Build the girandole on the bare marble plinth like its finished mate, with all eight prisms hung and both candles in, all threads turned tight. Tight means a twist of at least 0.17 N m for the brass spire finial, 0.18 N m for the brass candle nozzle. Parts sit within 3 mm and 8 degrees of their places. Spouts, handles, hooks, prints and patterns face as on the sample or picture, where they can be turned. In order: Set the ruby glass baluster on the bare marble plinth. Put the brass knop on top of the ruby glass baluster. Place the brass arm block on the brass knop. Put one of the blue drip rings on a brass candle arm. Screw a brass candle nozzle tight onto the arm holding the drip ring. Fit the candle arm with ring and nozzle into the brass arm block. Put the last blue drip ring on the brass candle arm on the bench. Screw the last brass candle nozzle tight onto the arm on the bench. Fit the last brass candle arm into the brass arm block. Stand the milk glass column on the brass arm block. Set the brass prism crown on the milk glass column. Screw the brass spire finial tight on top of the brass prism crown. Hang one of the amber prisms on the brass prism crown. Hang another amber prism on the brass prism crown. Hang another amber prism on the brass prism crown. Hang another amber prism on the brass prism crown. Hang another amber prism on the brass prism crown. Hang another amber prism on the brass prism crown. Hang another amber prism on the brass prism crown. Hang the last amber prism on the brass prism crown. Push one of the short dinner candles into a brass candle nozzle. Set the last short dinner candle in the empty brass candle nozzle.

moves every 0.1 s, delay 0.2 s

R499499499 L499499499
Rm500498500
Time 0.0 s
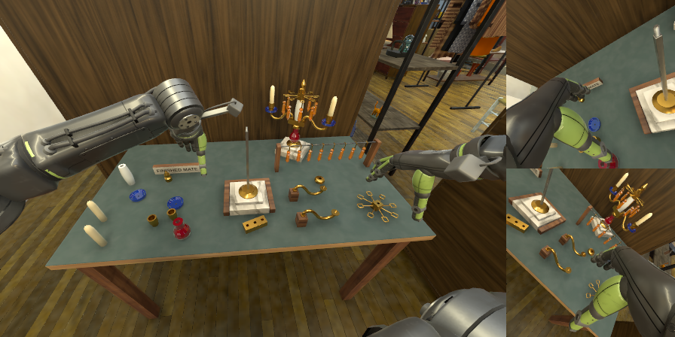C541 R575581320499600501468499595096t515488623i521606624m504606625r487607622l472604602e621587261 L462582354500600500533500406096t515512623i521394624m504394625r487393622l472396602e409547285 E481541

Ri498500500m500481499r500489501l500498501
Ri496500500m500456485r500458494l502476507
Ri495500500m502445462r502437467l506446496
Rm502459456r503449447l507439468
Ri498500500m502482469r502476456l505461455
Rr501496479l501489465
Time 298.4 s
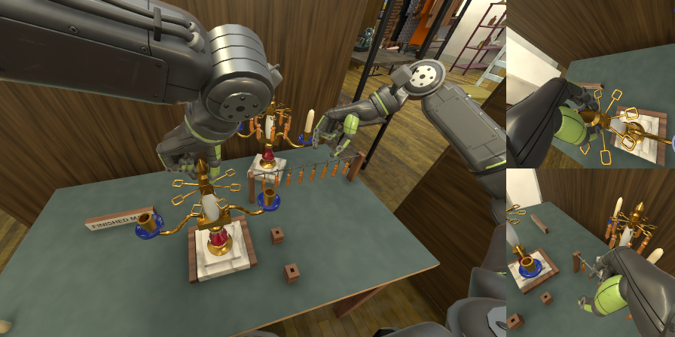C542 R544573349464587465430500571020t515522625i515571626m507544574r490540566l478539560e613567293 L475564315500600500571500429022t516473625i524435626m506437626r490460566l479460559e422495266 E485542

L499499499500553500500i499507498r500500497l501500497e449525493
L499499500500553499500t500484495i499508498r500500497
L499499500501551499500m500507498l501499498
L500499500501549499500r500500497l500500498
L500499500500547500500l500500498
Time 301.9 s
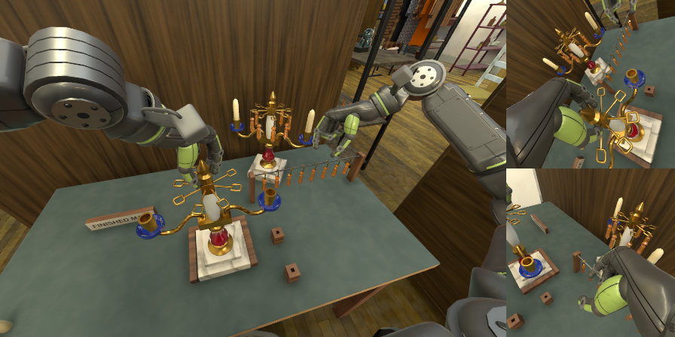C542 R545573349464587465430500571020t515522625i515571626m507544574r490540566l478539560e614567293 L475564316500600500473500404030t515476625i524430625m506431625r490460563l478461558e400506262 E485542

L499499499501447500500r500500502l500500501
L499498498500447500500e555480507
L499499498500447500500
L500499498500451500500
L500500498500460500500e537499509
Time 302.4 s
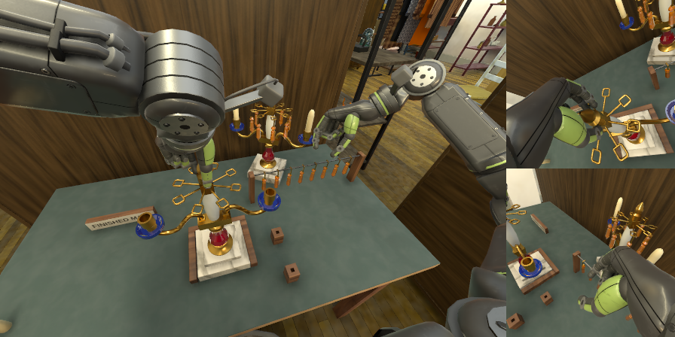C542 R545573350464587465430500571020t515522625i515571626m507544574r490540566l478539560e613567293 L475564316500600501565500424030t515476625i524430625m506431625r490460566l479461559e427493265 E485542

L500499498500473500500
L499499498500487500500
hold
hold
hold
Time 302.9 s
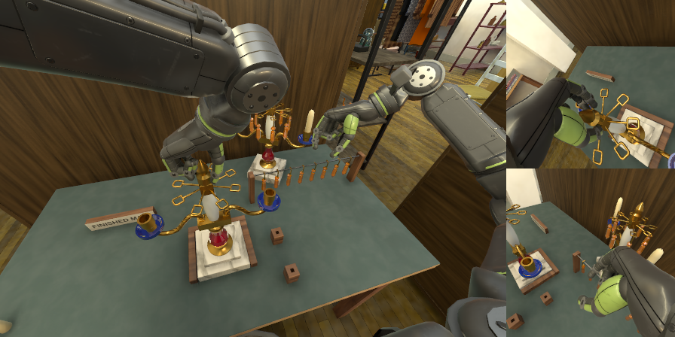C542 R544573349464587465430500571020t515522625i515571626m507544574r490540566l478539560e613567292 L475564315500600501595500468030t515476625i524430625m506431625r490460566l479461559e437493267 E485542

Lt500499499i500504500m500504500
L500499499500504499500
L500499499500514499500t500499500i500504500m500505500
L499499498500525500500t500501500i500504500m500505500
L498499498500538500500i500504500m500505500e470500492
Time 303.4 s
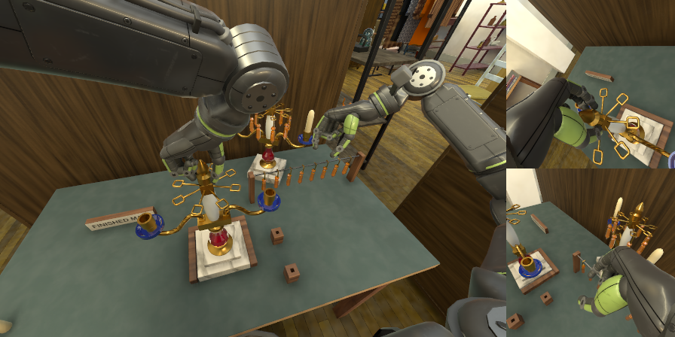C542 R544574349464587465430500571020t515522625i515571626m507544574r490540566l478539560e613567292 L475564316501600500591500459026t515475624i524434625m506435625r490460566l479461559e435493267 E485542

L499499499500548500500t500501500i500504500m500505500
L499499499500552500500t500497500i499500500m500500499
L500499499500552499500t501492499i499502499m500502499r500500499l500500499e448519493
L501499499500552499500t501487497i499505498m500504497r500500497l501500497
L501499498500553500500t501486496i499508497m500506497e451532496
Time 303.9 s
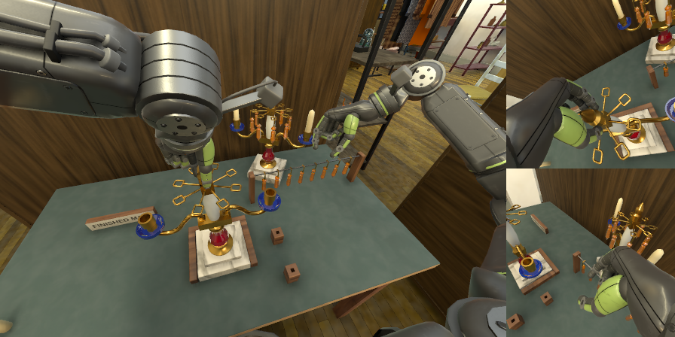C542 R545573349464587465430500571020t515522625i515571626m507544574r490540566l478539560e614567292 L475564316500600500529500404022t515474624i524436625m506439625r490460566l479461559e412498263 E485542

L500499498500551500500i499508498r500500497l501499497
L500499498501549499500t502487497i499509498m499508497r500500497l501500497
L500499498500547499500l500500498
L500499498500546500500r500500497l500500498
L500499498500547500500l500500498
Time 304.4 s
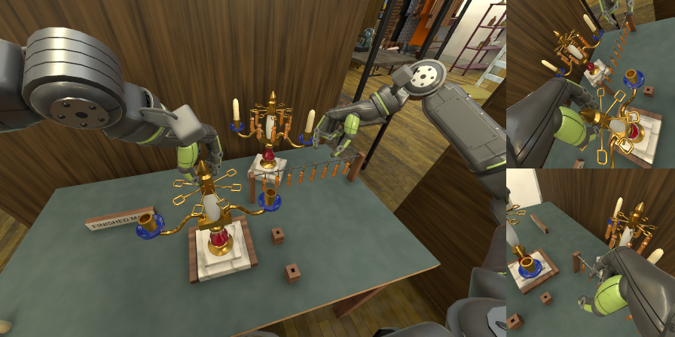C542 R545573349464587465430500571020t515522625i515571626m507544574r490540566l478539560e614567292 L475564316501600500440500420019t514472624i524436625m506439624r490460561l479461555e391517263 E485542

L499499498501548500500r500499497l500499498
L499499498501549500500
L499499498500550500500e520523529
L499499498500552500500i498509497r499499498l500499499
L499499497501553500500
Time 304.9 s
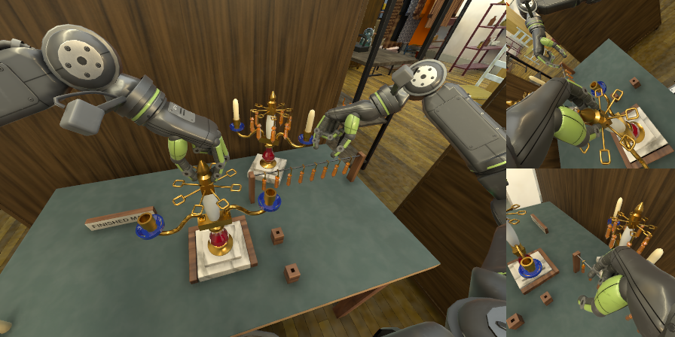C542 R545573349464587465430500571020t515522625i515571626m507544574r490540566l478539560e614567292 L475564316500600500400500498019t515472624i525436625m505439625r490459558l479460552e393535275 E485542

L499499497501550500500t502492498i498507498m501505498l500499499e537507527
L499499498500541500500i498506498r500498499l500499499
L498499498500528500500
L498499498500513500500
Lt501490498
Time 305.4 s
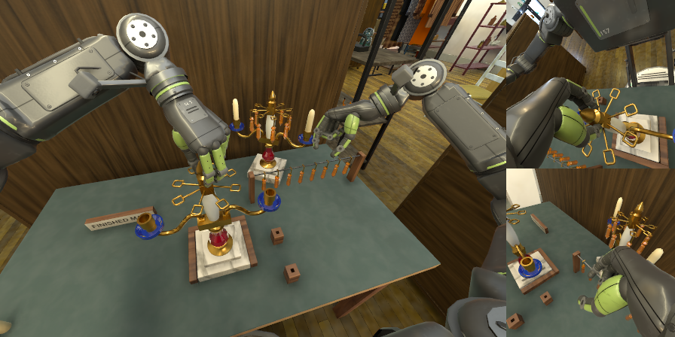C542 R545573349464587465430500571020t515522625i515571626m507544574r490540566l478539560e613566292 L475564315501600500429501571020t515473624i524436625m506439625r490457556l478458551e409540287 E485542

L498499498500500501500t501489497i499507498m500506498
Lt502487497i499508498
Lt502486496m500507497
Lt501492498i499505498m500504498
L498499499501498500500t500499500i500501500m500501500
L498499499501493500500t500502500i500498500m500498500
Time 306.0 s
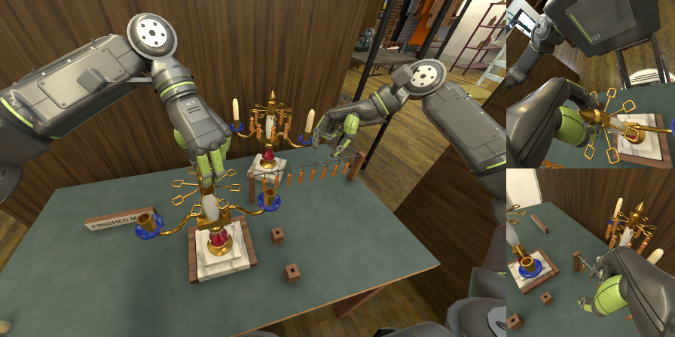C542 R544573349464587465430500571020t515522625i515571626m507544574r490540566l478539560e613567292 L475564315501600499432501573020t514472624i524437625m506439625r490457556l478458551e410540288 E485542

L498499499500482500500t500504500i500496500m500496500
L498499499500470501500e477495486
L499499499500458501500
L499499499501450500500t500499500e464490472
L499499499501447499500t500499500i500499500m500497500r500501501l500500501
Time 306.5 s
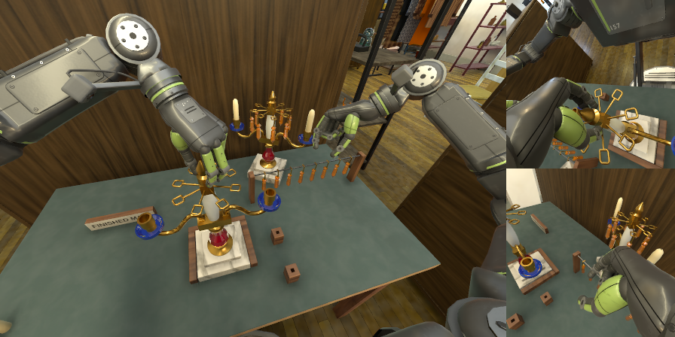C542 R545573349464587465430500571020t515522625i515571626m507544574r490540566l478539560e614567292 L475564315500600500408500539028t514476624i524432625m506435625r490457556l478458551e400538282 E485542

L499499499500448499500m500496500r500502502l500501502e474476468
L500499499500450499500r500502502l501502502
L500498499501452500500r500503503l500501502
L500499498500453500500t501500500r500501506l501502503e502462478
L499499498500454499500l501501506
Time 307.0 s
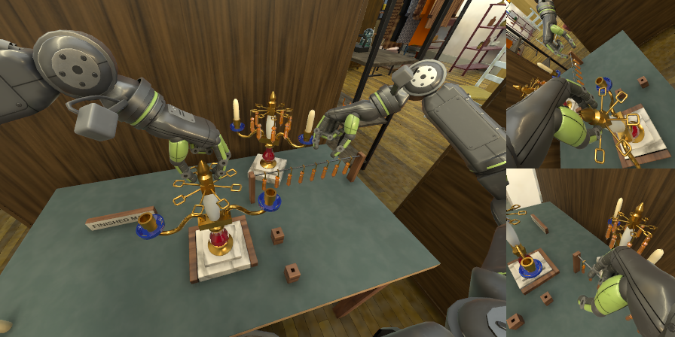C542 R545573349464587465430500571020t515522625i515571626m507544574r490540566l478539560e614567292 L475564316500600500415500447029t514475624i524431625m506431625r490459558l478460553e389525267 E485542

L499499498500453500500r500500503e521457486
L499499499500452500500r500500502
L499499499500450500500r500500502l500500502
L499499499500448500500r500500502e547464501
L500498499500447500500r500500502
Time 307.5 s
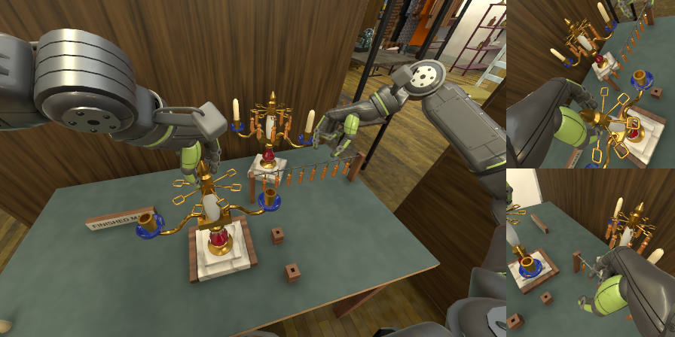C542 R545573350464587465430500571020t515522625i515571626m507544574r490540566l478539560e614567293 L475564316500600500488500401029t515475624i524431625m506431625r490460564l479461559e401504261 E485542

L500498498500447500500
L499499498500447500500e556483507
L499500498500447500500
L500499498500453500500
L500499498500463500500
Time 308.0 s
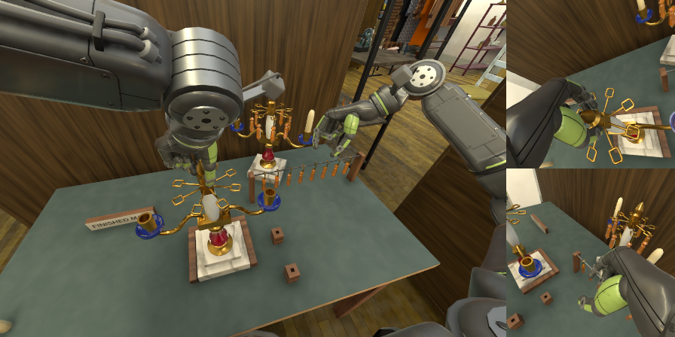C542 R544573350464587465430500571020t515522625i515571626m507544574r490540566l478539560e613567293 L475564316500600500576500436030t515476624i524431625m506431625r490460566l479461560e430492264 E485542

L499500498500477500500
Le506504506
L499499499
hold
Rt500502500i500498500
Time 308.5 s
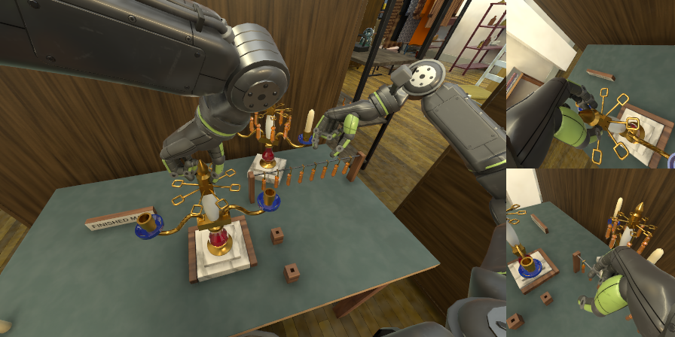C542 R544573349464587465430500571020t515522625i515571626m507544574r490540566l478539560e613567293 L475564315500600500595500468030t515476624i524431625m506431625r490460566l479461560e437493267 E485542

R493497497499500502500t500505499i500496499
R482493494496501505500t501509498i501491498m500500498r500500498l501500498
R470489490493502507500t500501500i500499500m499500501r501500500l501500500
R461486487491502509500r500500501
R455485485490503511500r500500501
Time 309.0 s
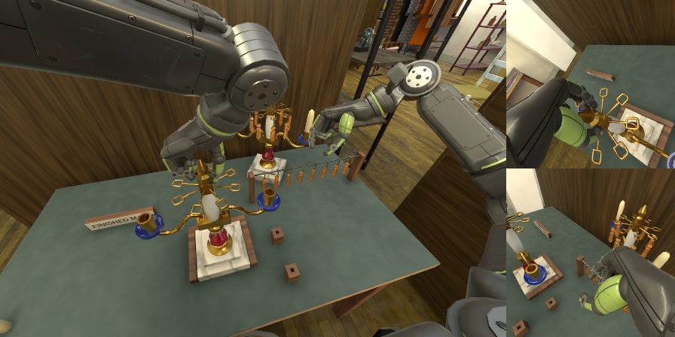C542 R537571347459582461431499572011t515529624i516565624m506544573r490540565l479539559e612568295 L475564316500600500595500467030t515476624i524431625m506431625r490460566l479461560e437493267 E485542

R451484484489503512500t500498500
R449483483488503513500
R449484483488503514500e486508512
R452487483489503513500
R456491484491503511500
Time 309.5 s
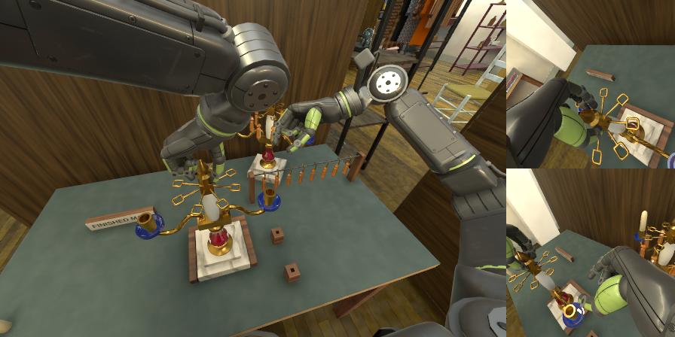C542 R510562339440561448435499576016t515525624i515569625m506544574r490540566l479539560e604573302 L475564315500600500595500467030t515476624i524431625m506431625r490460566l479461560e438493267 E485542

R465499485494502508500
R476508487497501504500
R487509490
R495504495500500501500
hold
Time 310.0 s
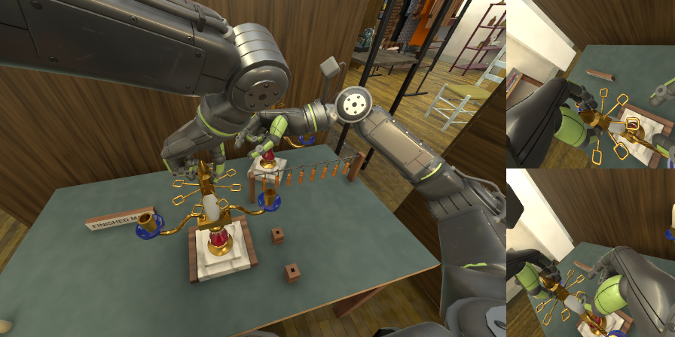C542 R494562332432547444437500577016t515525624i515569625m506544574r490540566l479539560e599577305 L475564315500600500595500467030t515476624i524431625m506431625r490460566l479461560e438493267 E485542

hold
R497507496
R494514493500501499500
R491516491
R490513490500500500500
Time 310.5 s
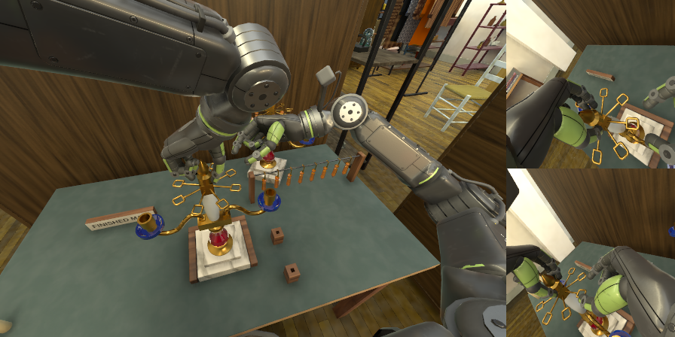C542 R492566330431547445437499578016t515525624i515569625m506544574r490540566l479539560e600579304 L475564315500600500595500467030t515476624i524431625m506431625r490460566l479461560e438493267 E485542

R489512491
R491509492
R494504495
hold
R499499498
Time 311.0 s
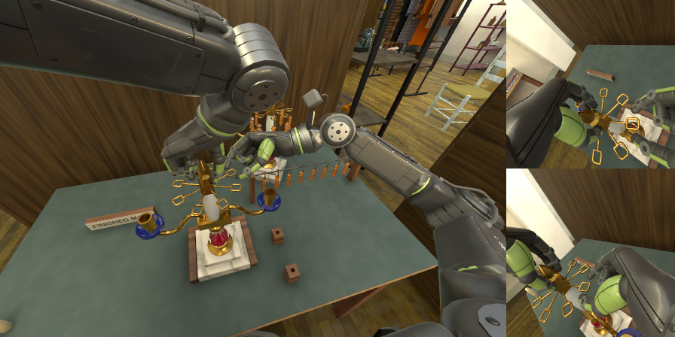C542 R488571327431547445437499578016t515525624i515569625m506544574r490540566l479539560e599582303 L475564316500600500595500467030t515476624i524431625m506431625r490460566l479461560e438493267 E485542

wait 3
Rt500505500i500495500
hold
Ri500495500
Rt500504500i500495500
Rt500504500i500495500
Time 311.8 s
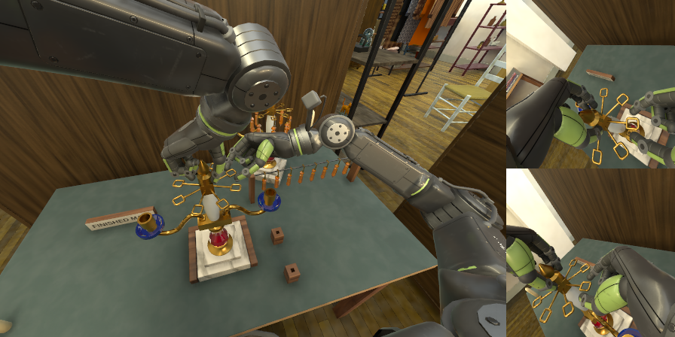C542 R488571327431547445437499578010t515529624i516565626m506544574r490540566l479539560e599582303 L475564316500600500595500467030t515476624i524431625m506431625r490460566l479461560e438493267 E485542

Rt500501500i500498500
Rt500504499i500494498m500500499r500500499
Rt501510497i502489496m500500497r500500497l500500497
Rt501514495i502486495
Rm500500497r500500497
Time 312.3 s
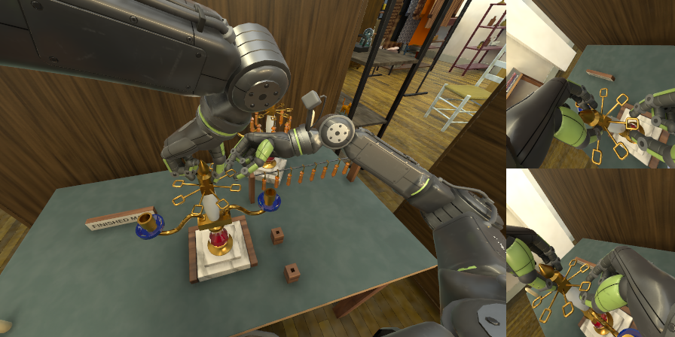C542 R488571327431547445437499578007t515530624i515561625m506544573r490540565l479539559e599582303 L475564316500600500595500467030t515476624i524431625m506431625r490460566l479461560e438493267 E485542

Rt501515496i502486496m500500497r500500497l501500498
Rm500500497r500500497l501501498
Rm500500497r500500497l501501498
Ri502486495m500500497r500500497l500500498
hold
Rm500500497r500501497l500500498
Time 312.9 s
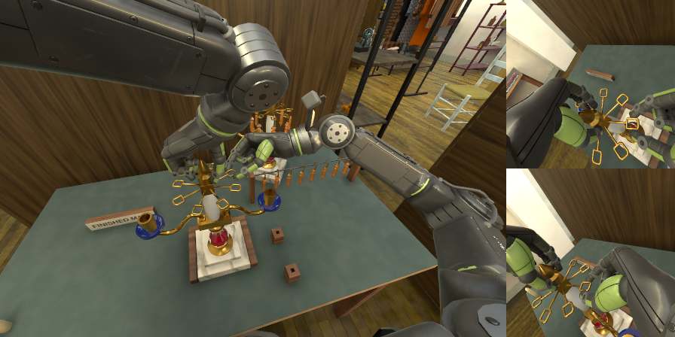C542 R488571327431547445437499578006t515531624i516561626m506544569r490540560l479540555e599582303 L475564316500600500595500467030t515476624i524431625m506431625r490460566l479461560e438493267 E485542

hold
Rm500500497l500501498
hold
R500499498500501500500m500501498r499501499
hold
R500499498500502500500
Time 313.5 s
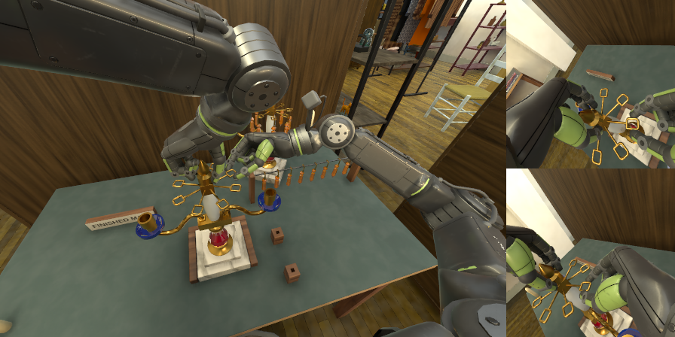C542 R488571327431547445437499578007t515531624i515560625m506544564r490541557l479541551e599581303 L475564316500600500595500467030t515476624i524431625m506431625r490460566l479461560e438493267 E485542

R500499498r500502499l500501499
hold
hold
hold
hold
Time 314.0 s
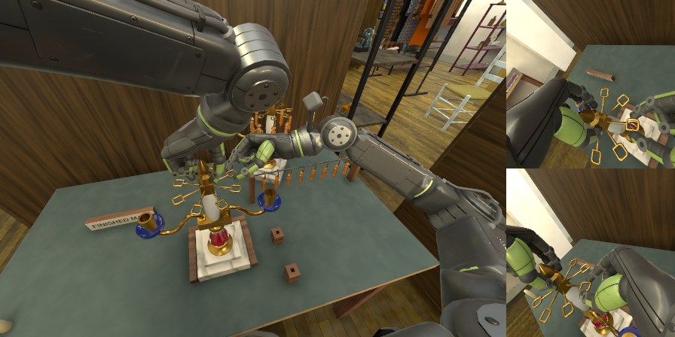C542 R488571326430547446439499579007t515531624i515560625m506545563r490543556l478542550e600581303 L475564316500600500595500467030t515476624i524431625m506431625r490460566l479461560e438493267 E485542

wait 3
Lt501493500i497508500m498509500
Lt501485500i498510499m498512498
Lt501485500i498511498m498512497
Lt500485500i499513497m499513495
Lt500480497i499513496m500514494
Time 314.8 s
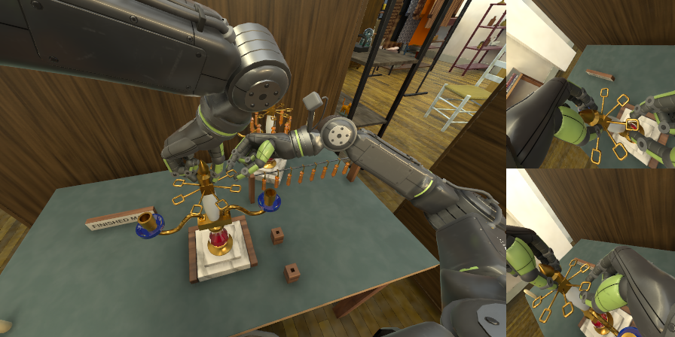C542 R488571326430547446439499579007t515531624i515560625m506545563r490543556l478542550e600581303 L475564316500600500595500467020t516472626i522437626m504437625r490460566l479461560e438493267 E485542

Lt500474494i499513496m501515493
Lt500467490m502514492
Lt499466489
Lt497466489
hold
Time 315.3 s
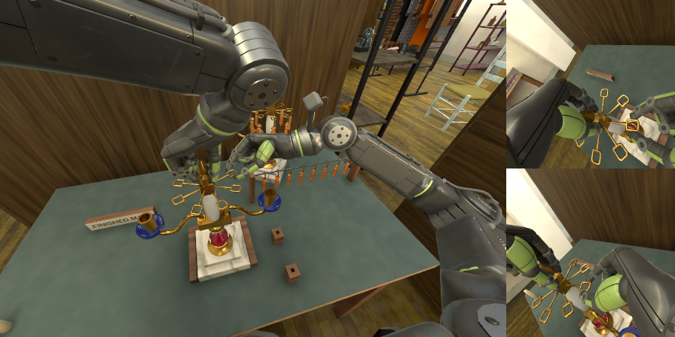C542 R488571326430547446439499579007t515531624i515560625m506545563r490543556l478542550e600581303 L475564316501600500595499467018t516472627i522438626m504439625r490460566l479461560e438493267 E485542

hold
hold
L498500498500508501500
L498500498500518501500
L498500498500527500500
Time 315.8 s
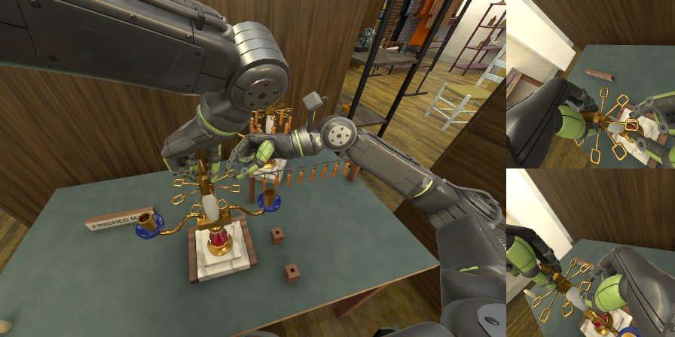C542 R488571326430547446439499579007t515531624i515560625m506545563r490543556l478542550e600581303 L475564316500600500593500463018t512471627i522438626m504438625r490460566l479461560e437493267 E485542

L498500498500533500500
L497500498500536500500
L497500498500537500500e465506493
L497500499500537500500
L498500499501537500500
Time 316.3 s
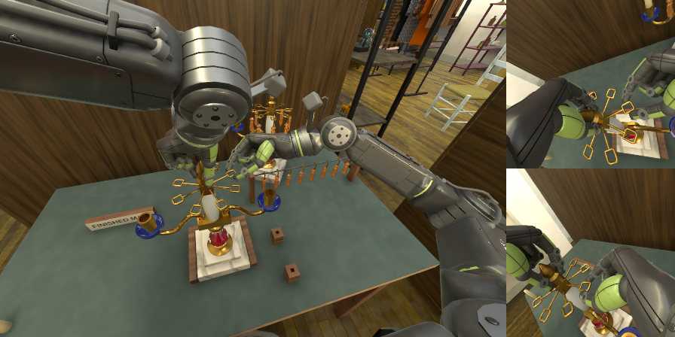C542 R488571326430547446439499579007t515531624i515560625m506545563r490543556l478542550e600581303 L475564316501600500556500417018t512471627i523438626m504438625r490460566l479461560e421495264 E485542

L498500499501537500500
L497500499500538501500e463520495
L497500500500538500500
L498500500501537500500
L498500500501537500500
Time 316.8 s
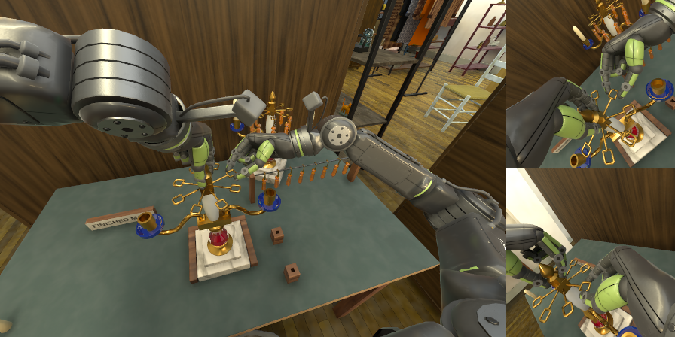C542 R488571327430547446439499579007t515531624i515560625m506545563r490543556l478542550e600581303 L475564316500600500490500401018t512471627i523438626m504438625r490460566l479461560e401505262 E485542

L498500500501537500500e476528502
L498500500501537499500
L498500501500537499500
L499500501500537500500
L499500501501537500500
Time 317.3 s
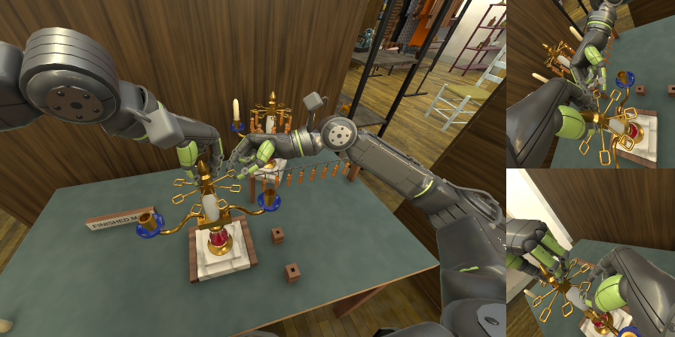C542 R488572327430547446439499579007t515531624i515560625m506545563r490543556l478542550e600581303 L475564316500600500429500430018t512471627i523438626m504438625r490460566l479461560e390520265 E485542

L499500501501537499500e502526517
L500500500500537499500
L500499500500538500500
L500499500500538500500e517516522
L500500500500537499500
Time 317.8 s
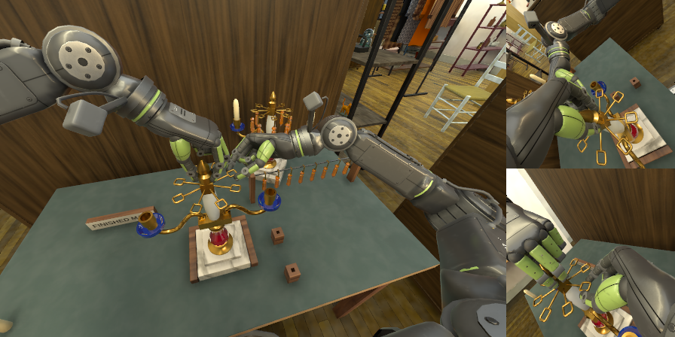C542 R489572327430547446439499579007t515531624i515560625m506545563r490543556l478542550e600581303 L475564316500600500400500491018t512471627i523439626m504437625r490460566l479461560e392533274 E485542

L501500500501537499500
L501499500501538499500e527508521
L501499499500536500500
L501499499500530500500
L501499499500523499500
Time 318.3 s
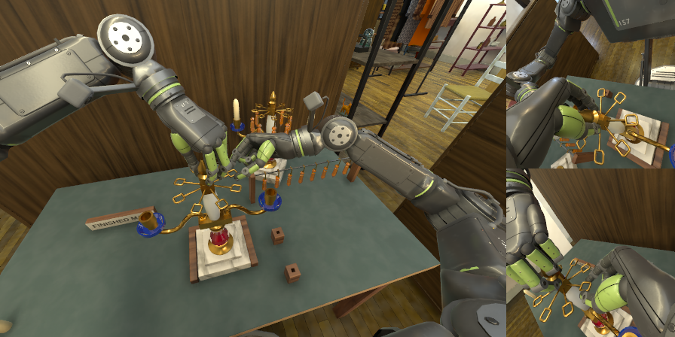C542 R489571326430547446439499579007t515531624i515560625m506545563r490543556l478542550e600581302 L475564315500600500417500556018t512471627i523439626m504438625r490460566l479461560e405538285 E485542

L501499499500513499500
L501499499500505500500
hold
hold
hold
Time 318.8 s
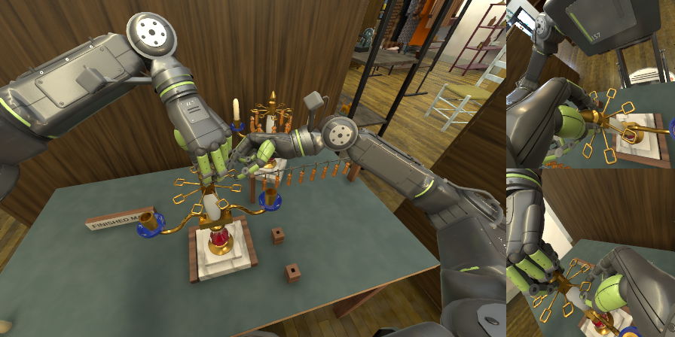C542 R489571326430547446439499579007t515531624i515560625m506545563r490543556l478542550e600581302 L475564315500600500431500573018t512471627i523439626m504438625r490460566l479461560e410539288 E485542

hold
L500499499500499499500t499492498i499508498m501511495
L500499499500496499500t500498500i500502500m500503499
L500499500500487500500t500501500i500498500m500499500e490496494
L499500500500475500500t500502500i500495500m499496500
L499500500500462500500t500506499i499493500m500493500
L498499499500453500500t502509497i500489499m501488500e465492474
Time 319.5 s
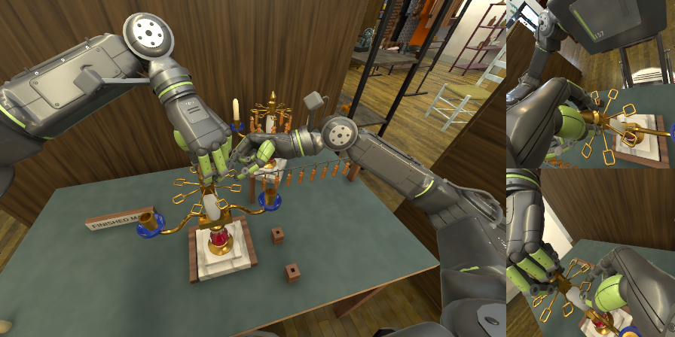C542 R489571326430547446439499579007t515531624i515561625m506545563r490543556l478542550e600581302 L476564315500600500422500563022t512474627i523437626m504437625r490460566l479461560e405538285 E485542

L498498499501448499500t503504497i501493499m502494500
L499498499501448499500t503499498i501499499m502501500e471480468
L499499499500449499500i501503500
L499499499500450500500t501497500
L499499498500452500500e499463476
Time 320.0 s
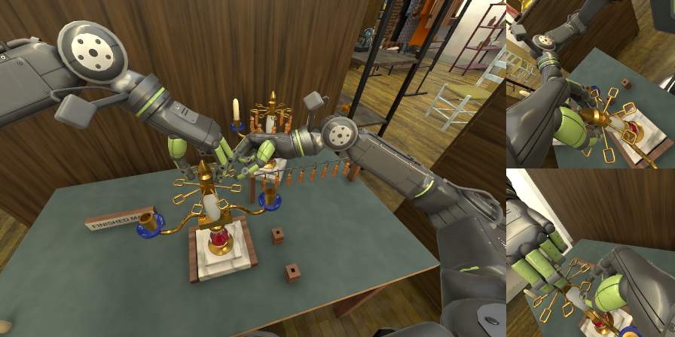C542 R489572326430547446439499579007t515531624i515560625m506545563r490543556l478542550e601581302 L475564316500600500402500478035t514479624i523428625m506429625r490460566l479461560e390530270 E485542

L499498498500454500500t500498500
L500499499500454499500
L500499499500453499500e526461492
L499499499500452500500
L499499499500450500500
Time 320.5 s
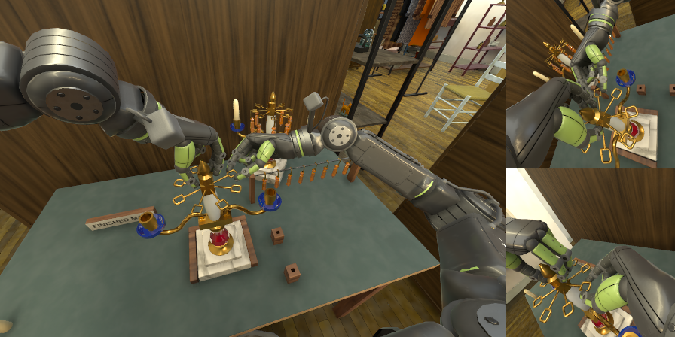C542 R489572326430547446439499579007t515531624i515560625m506545563r490543556l478542550e600581303 L475565316500600500455500411030t515476624i524430625m506431625r490460566l479461560e396509261 E485542

L500499499500452500500e547469502
L499498499500461500500
L499498498500473500500
L499499498500488500500
hold
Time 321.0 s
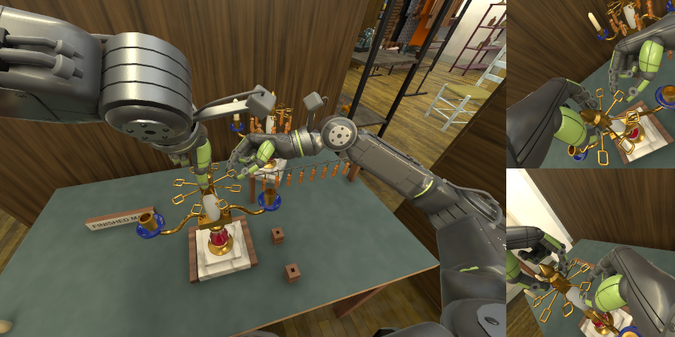C542 R488571326430547446439499579007t515531624i515560625m506545563r490543556l478542550e600581303 L475564316501600500534500406030t515476624i524430625m506431625r490460566l479461560e415495262 E485542

hold
hold
hold
hold
Lt501488500i498508500m498508501
Lt501485500i498509499m498511498
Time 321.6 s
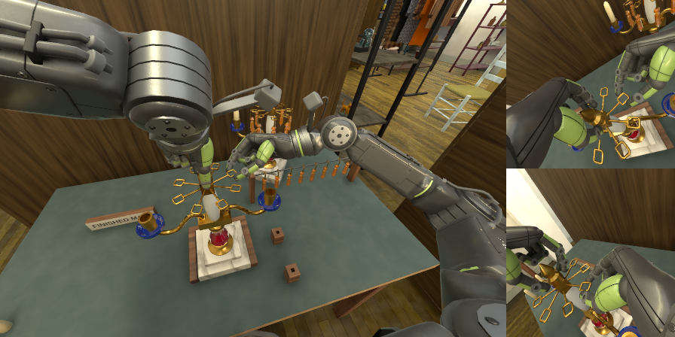C542 R488571326430547446439499579007t515531624i515560625m506545563r490543556l478542550e600581303 L475564316500600500539500408030t515476624i524430625m506431625r490460566l479461560e416495262 E485542

Lt501485500i498510499m498512497
Lt502480497i498511498m500513495
Lt502474494m500513495
Rt501515495i502487496 Lt503468490i499513497m501514494
Lt503467490
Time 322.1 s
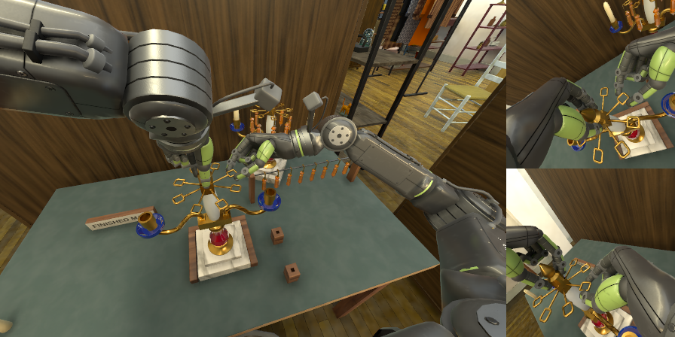C542 R488571327430547446439499579007t515531624i515560625m506545563r490543556l478542550e600581303 L475564316501600500539500408017t515471627i521436626m503441624r490460566l479461560e416495262 E485542

Lt502467489m502512494
Lt501467489m501512494
hold
hold
L499500500501508500500
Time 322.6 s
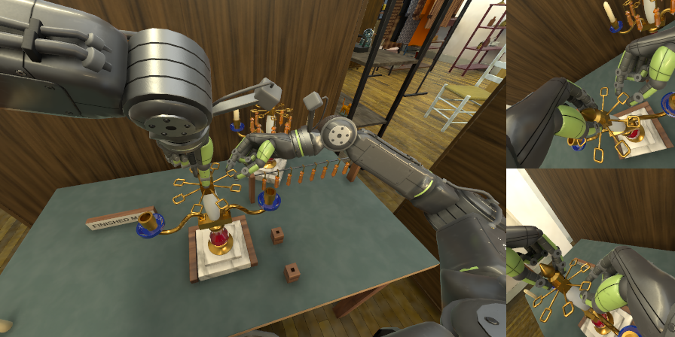C542 R488571327430547446439499579007t515532624i515561626m506545563r490543556l478542550e600581303 L475564316501600500539500408017t515470627i522436627m503441625r490460566l479461560e416495262 E485542

L499500500501518500500
L499500500500527500500
L500500500500533500500e468518498
L500500500500537500500
L500500500500538500500
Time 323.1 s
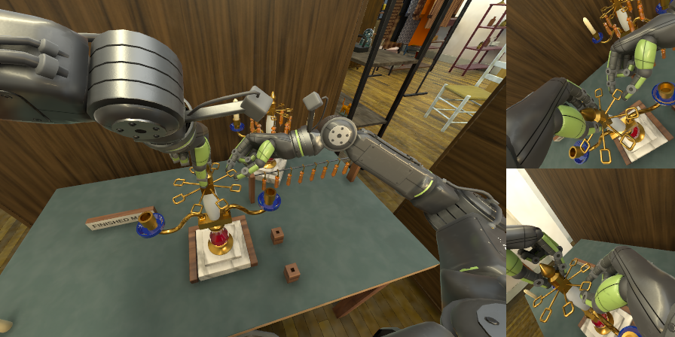C542 R488572327430547446439499579007t515531624i515561626m506545563r490543556l478542550e600581303 L475564316500600500504500400016t514470627i522435627m503441625r490460566l479461560e406501261 E485542

L500500500500537499500e471528500
L500500499501537499500
L501500499501538499500
L501500499500538500500
L501500499500538500500
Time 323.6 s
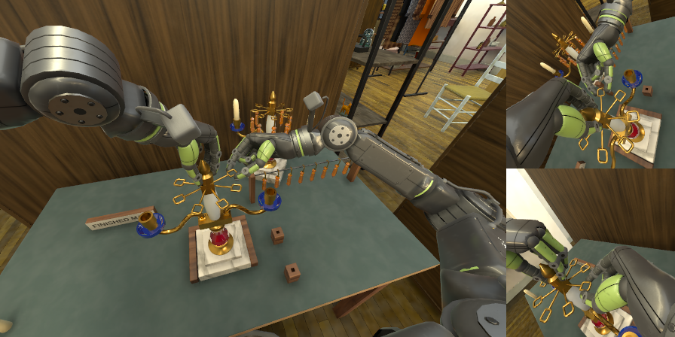C542 R489571327430547446439499579007t515531624i515561626m506545563r490543556l478542550e600581303 L475564316500600500439500420016t515469627i522435627m503441625r490460566l479461560e392516262 E485542

L502500498500537499500e497528516
L502500498500537499500
L502500497500538500500
L502500497500539500500
L502500496500537499500e516517522
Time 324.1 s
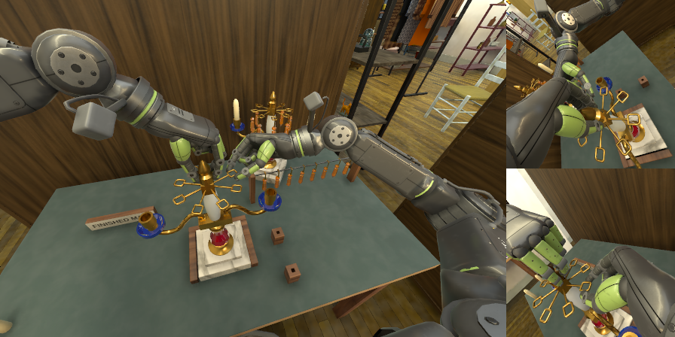C542 R489571326430547446439499579007t515531624i515560626m506545563r490543556l478542550e601581302 L475564316500600501403500477015t520468627i521433627m503442624r490460566l479461560e391530271 E485542

L502500496500528499500t490487494e514509516
L502500496499519500500t487488494
L501500495499515500500t485487493
L498498498501495500500t487479491m501507496
Lt499473489m501503498
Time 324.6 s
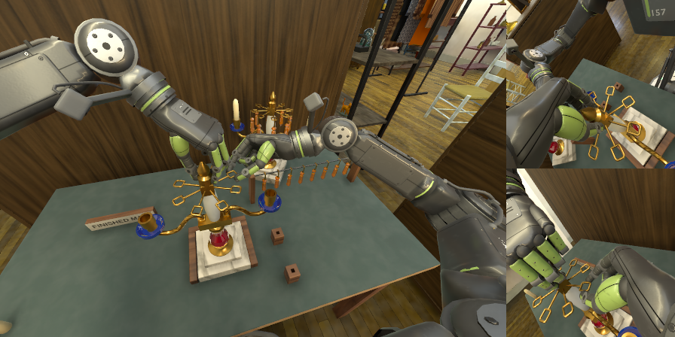C542 R488572326430547446439499579007t515531624i515560626m506545563r490543556l478542550e600581302 L476565316501600500402501522012t508468625i522436627m503447622r490460566l479461560e397536279 E485542

Lt506474490m500503498
hold
hold
Lt508487495m501508496
hold
